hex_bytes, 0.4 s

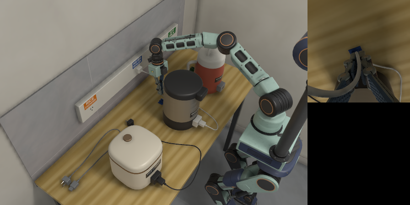R 47 1204 1225, 10 98 -17, 67 6 74, 3. Base. Camera 1273, 0 73 69, 100 -1 0

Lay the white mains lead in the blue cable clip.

8A67788427FF8C4A80FFF800800800
